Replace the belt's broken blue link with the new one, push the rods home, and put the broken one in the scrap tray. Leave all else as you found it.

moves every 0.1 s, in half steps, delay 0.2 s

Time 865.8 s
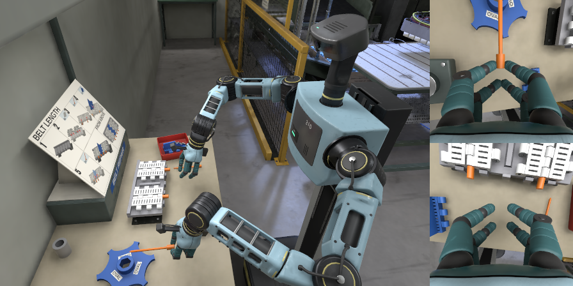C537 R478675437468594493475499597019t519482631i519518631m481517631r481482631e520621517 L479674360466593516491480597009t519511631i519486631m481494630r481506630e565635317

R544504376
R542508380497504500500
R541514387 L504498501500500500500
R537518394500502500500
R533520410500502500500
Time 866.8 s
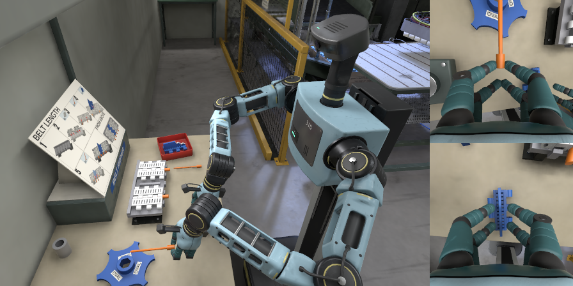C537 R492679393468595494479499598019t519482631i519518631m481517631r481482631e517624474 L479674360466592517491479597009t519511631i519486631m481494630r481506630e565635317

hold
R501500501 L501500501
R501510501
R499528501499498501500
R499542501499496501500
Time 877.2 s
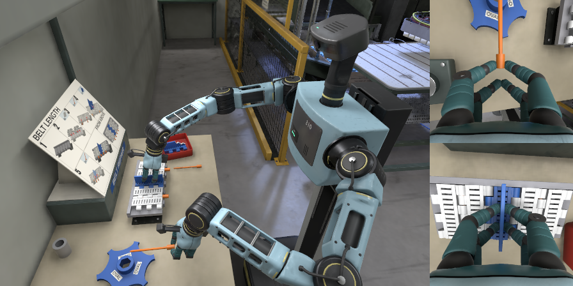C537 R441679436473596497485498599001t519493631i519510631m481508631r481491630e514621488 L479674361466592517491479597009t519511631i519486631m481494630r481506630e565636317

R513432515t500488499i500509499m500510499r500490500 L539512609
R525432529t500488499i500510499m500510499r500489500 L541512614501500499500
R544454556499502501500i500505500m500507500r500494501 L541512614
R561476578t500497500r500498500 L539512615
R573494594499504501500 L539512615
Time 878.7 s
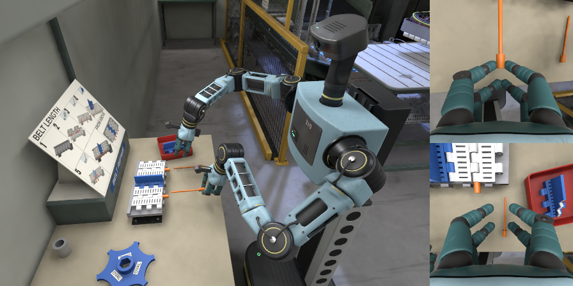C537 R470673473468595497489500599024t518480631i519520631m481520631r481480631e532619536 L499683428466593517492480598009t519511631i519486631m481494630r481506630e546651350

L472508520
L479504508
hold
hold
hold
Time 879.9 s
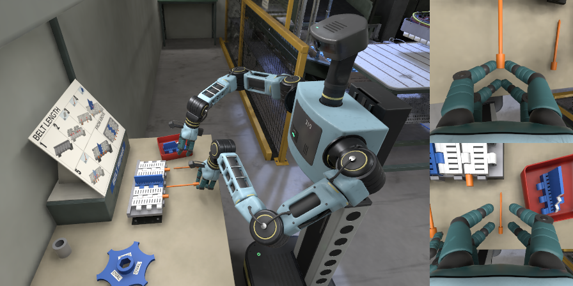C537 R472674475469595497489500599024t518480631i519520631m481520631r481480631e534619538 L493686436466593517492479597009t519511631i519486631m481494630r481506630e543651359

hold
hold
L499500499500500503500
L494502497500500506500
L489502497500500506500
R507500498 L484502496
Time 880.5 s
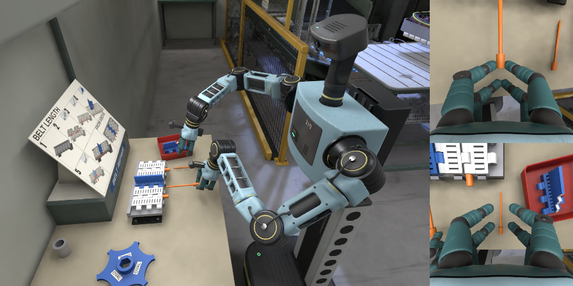C537 R472675475469595497489500599024t518480631i519520631m481520631r481480631e534619538 L493686436466592517492479597009t519511631i519486631m481494630r481506630e543651358

R527510501501502490500 L482500496500500503500
R551522502502502480500 L476498496
R571532504502502472500 L463498495
R581538505502502469500 L449498493
R579544504502502466500 L438498493
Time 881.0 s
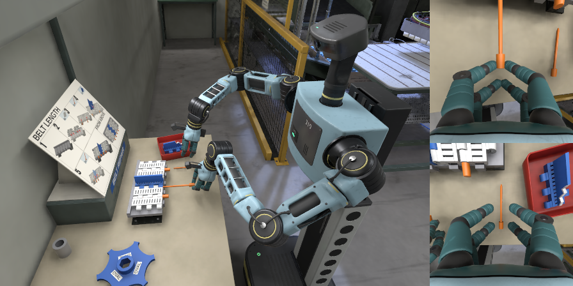C537 R477677475476597498490500600024t518480631i519520631m481520631r481480631e535619538 L488687435464592517492479597009t519511631i519486631m481494630r481506630e542650359

R572548503502502466500 L432498490
R554552502504502473500 L429498490
R538554501502500483500 L429498490
R523554499501500490500 L439498492
R513550501 L449498493
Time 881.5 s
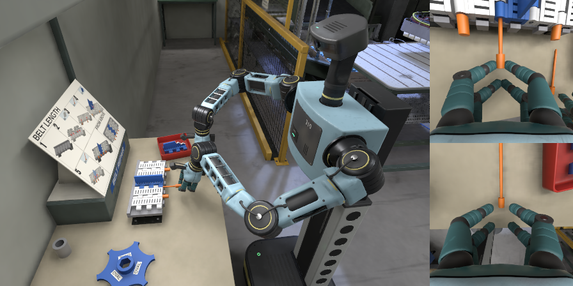C537 R492688476498600500492500600024t518480631i519520631m481520631r481480631e536623539 L473687434464592517492479598009t519511631i519486631m481494630r481506630e538645364

R507540501 L462498494
R504532498 L472498495
L484498496
R503508497500500500500
hold
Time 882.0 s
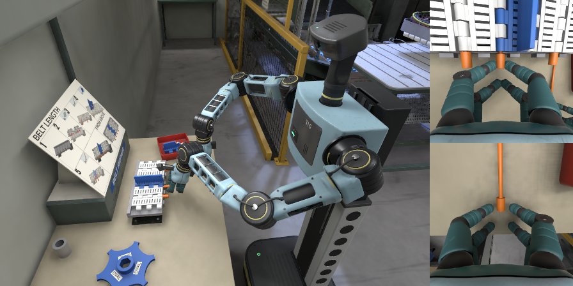C537 R494697476501600500492500600024t518480631i519520631m481520631r481480631e536625538 L464687433464592517492479597009t519511631i519486631m481494630r481506630e536642367

hold
Rt500505500i500495500m500495500r500505500 Lt500495498i500506498m500505498r500495498
Lt500498499i500502499m500502499r500498499
Rt500505500m500495500 Lt500501500i500499500m500499500r500501500
Rt500505500i500494500m500495500r500505500 Lt500504500i500497500m500497500r500503500
Rt500505500m500495500 Lt500505500i500495500m500495500r500505500
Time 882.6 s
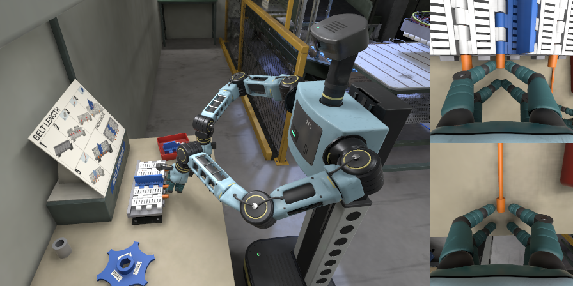C537 R494697476500600500492500600018t518484631i519518631m481516631r481484631e536626538 L464687433463591517492479597011t519511631i519485631m481493630r481507630e536642368

Rt500505500i500495500m500495500r500505500 Lt500509500i500490500m500488501r500512501
Rt500499500i500499500m500495500r500505500 Lt500507500i500494500m500489501r500511501
Rt500499500m500495500r500505500 Lt500504500i500497500
Rm500495500r500505500 Lm500496500r500504500
Rm500496500r500505500 Lm500498500r500502500
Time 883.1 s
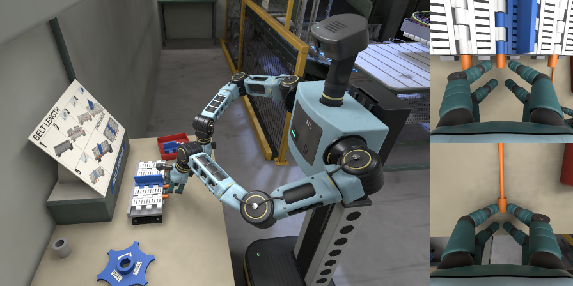C537 R494697476500600500492500600011t518488631i519516632m481510631r481489631e536626538 L464687433463591517492479597027t519520631i519477631m481484631r481516631e536642368

Rt500503499i500496499m500497499r500502499
Rt500506497i500490496m500493496r500507496 Lm500499500r500501500
R503500497t500506498
R507480496m500492497 L501498499
R508458491500500503500i500491497m500493497 L501494499
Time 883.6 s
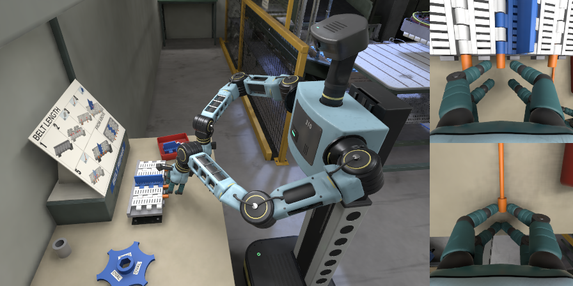C537 R494697477500600500492500600010t518489631i519515631m481506631r481493631e536626538 L464687433463591517492479597028t519521631i519477631m481480631r481520631e536642368

R511444474500498506500 L504476496
R512446453499498507500 L507456493e497492494
R514456428499498507500 L514444474497502500500
R515468412499498507500 L520444453496506499500i500502500
R512478406500498506500 L525450427491508497500
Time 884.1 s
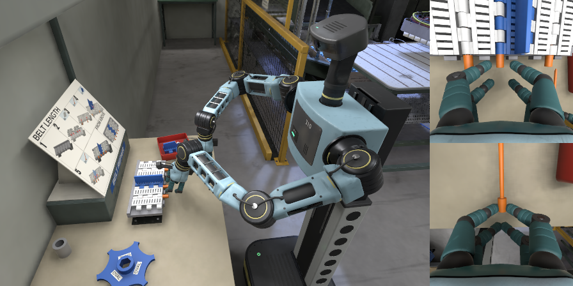C537 R495689472497600500491500600009t518489631i519514631m481506631r481493630e534624536 L464682433463591517492479597028t519521631i519477631m481479631r481521631e536641366

R508484408 L530456407490510496500
R499490417500500503500 L531458395489512495500
R488494428 L533458393489512495500
R479496450 L529464406490510496500
R474498469 L525470424493508496500
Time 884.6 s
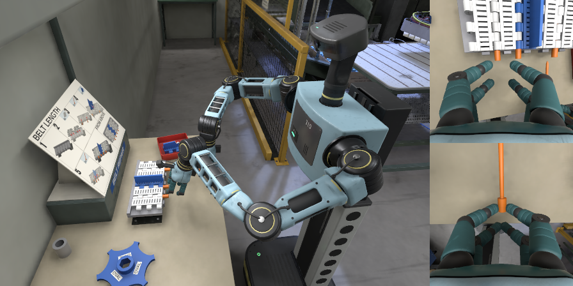C537 R496685455495600500490500600009t518489631i519514631m481506631r481493630e526626526 L469673418465593514498484599027t519521631i519478631m481479631r481521631e537639354

R480498486 L517482453
L511492477497502497500
hold
hold
L501498499499500499500
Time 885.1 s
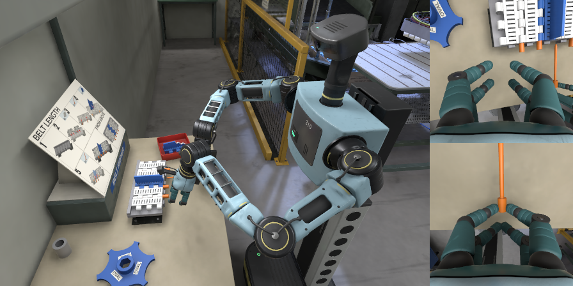C537 R492684447494600500490500600009t518489631i519514631m481506631r481493630e522626519 L473668403467594512503489599027t519521631i519479631m481479631r481521631e541637343

hold
hold
L503500500
hold
hold
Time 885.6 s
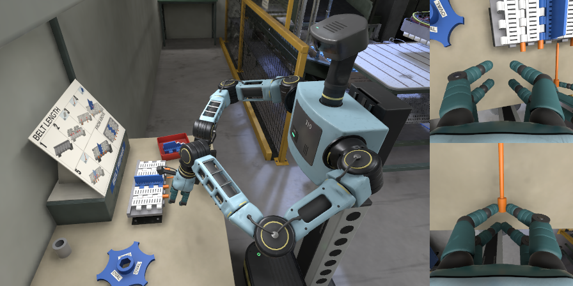C537 R492685448494600499490500600009t518489631i519514631m481506631r481493630e522626519 L473668403468594511503489599026t519521631i519479631m481479631r481521631e540636343

hold
R501500501 L501500501
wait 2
R503498500 L503498500
hold
R503498500
R501498499
R496498496500502500500
R493498493500504500500
R487498493
R483498495
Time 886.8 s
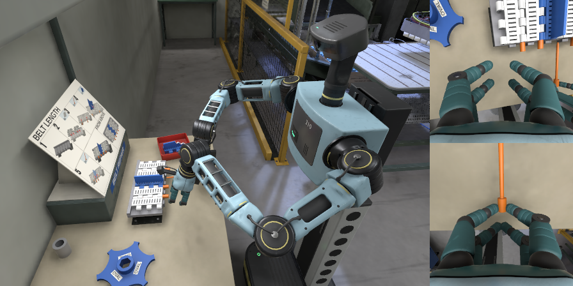C537 R491684447494600499491500600009t518489631i519514631m481506631r481493630e522626519 L473668404468594511503489599026t519521631i519479631m481479631r481521631e540637343

R482498496
R473498496
R457500495
R442500494
R433498494
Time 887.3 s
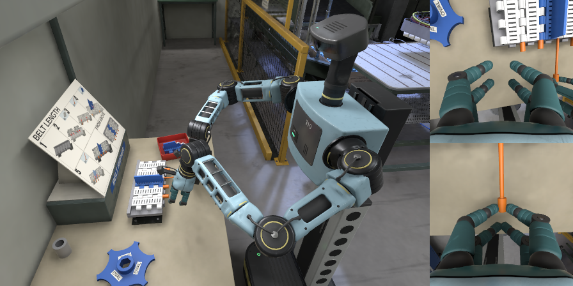C537 R485684446494600500492500600009t518489631i519514631m481506631r481493630e521626516 L473668404468594511503489599026t519521631i519479631m481479631r481521631e540637343

R429498493t500506498i500492498
R428498495
R432498493
R442498494
R453498494
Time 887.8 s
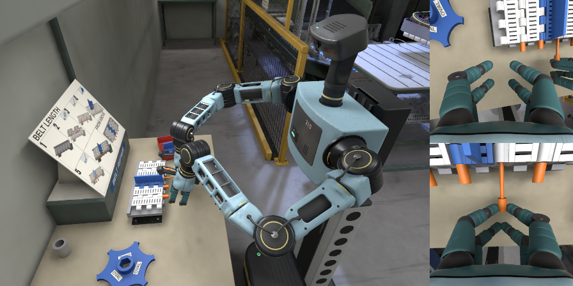C537 R472685445495600500492500600009t518489631i519515631m481506631r481493630e518625510 L473668403468594511503489599026t519521631i519479631m481479631r481521631e540636343

R465498497
R477498498
hold
R497498500
hold
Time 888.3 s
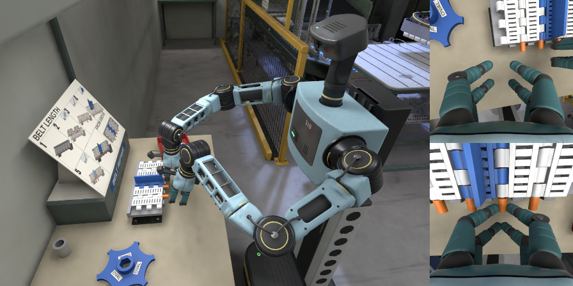C537 R463685444495600500492500600009t518490631i519515631m481506631r481493630e516625503 L473668403468594511503489599026t519521631i519479631m481479631r481521631e540637343

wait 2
Rt500502499i500495499m500496499r500503499
R501494501t500499500i500499500m500499500r500499500
R506474503t500498500i500502500m500502500r500498500
R509454508t500496500i500504500m500504500r500496500
R515440528496498504500t500490500i500510500m500514500r500488500
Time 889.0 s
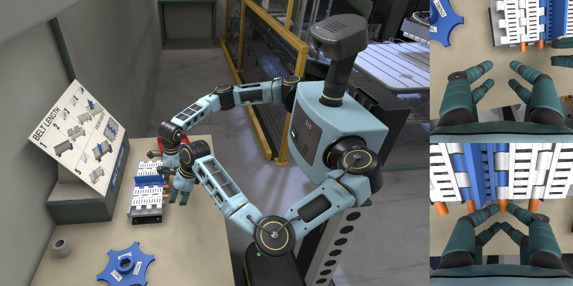C537 R462684444494600500492500600011t518489631i519516632m481506631r481493631e516624502 L473668403468594511503489599026t519521631i519479631m481479631r481521631e540637343

R517438552493494510500i500506499m500514500r500488500
R520440580489492517500i500503499m500511500r500490500
R525444601488488522500
R528444613486488526500
R528446613486488526500
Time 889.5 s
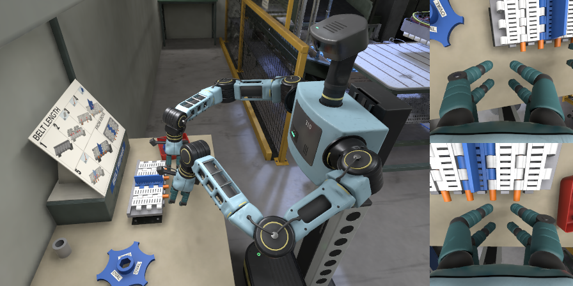C537 R464673451488599496489503599028t518479631i519523631m481519631r481481631e519621514 L473668403468594511503489599026t519521631i519479631m481479631r481521631e540637343

R526452600488488522500
R520462580490490516500
R513476551493494510500
hold
hold
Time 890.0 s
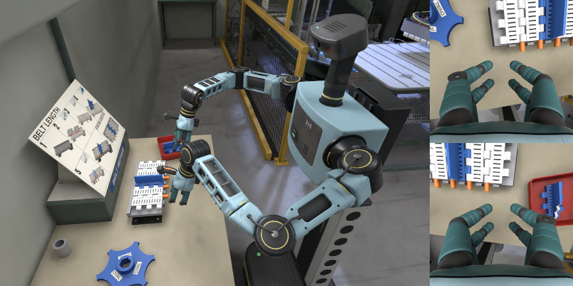C537 R469663473472595485480510597028t518478631i519522631m481522631r481478631e535617539 L473668404468594511503489599026t519521631i519479631m481479631r481521631e540637343

R503498500
hold
hold
hold
hold
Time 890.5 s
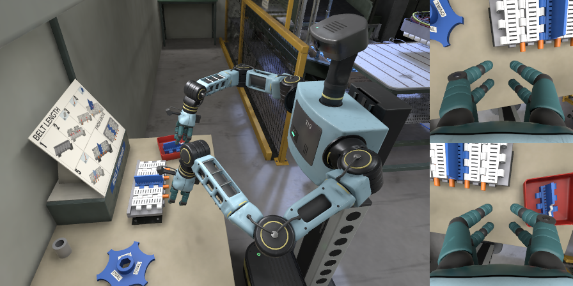C537 R469661476470594483478511597028t518478631i519522631m481522631r481478631e538617542 L473668404468594511503489599026t519521631i519479631m481479631r481521631e540637343

hold
hold
hold
hold
hold
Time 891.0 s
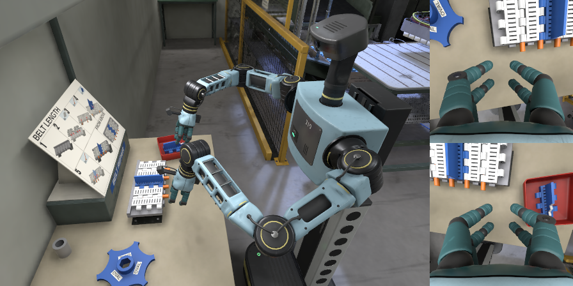C537 R470661476470594483478511597028t518478631i519522631m481522631r481478631e538617542 L473668404468594511503489599026t519521631i519479631m481479631r481521631e540637343

done
